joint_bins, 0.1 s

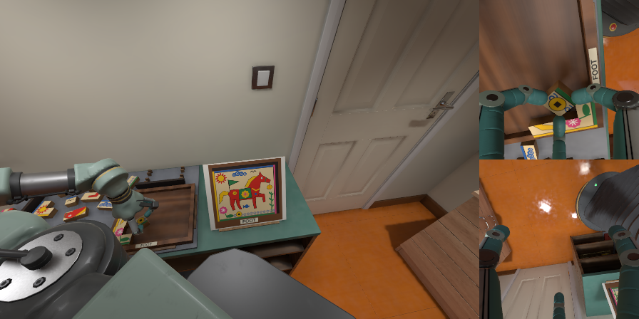R joints 115 85 -84 136 -120 141 90, 266 -382 1098, 0 0 -100, 0 100 0, 142, tips 0 -82 147, 71 41 147, -71 41 147. L joints 83 112 -114 130 -130 77 -124, 173 501 841, 0 0 -100, -56 -83 0, 37, tips 0 27 133, 22 -13 132, -24 -14 133. Torso joints 377. Base. Camera 93 44 1418, 63 39 -67, 52 -85 0

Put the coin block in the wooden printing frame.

128 128 128 128 128 128 128 255 128 128 128 128 128 128 128 128 128 122 131 129 131 127 123 107 40 128 128 128 128 128 128 128 128 128 128 128 128 128
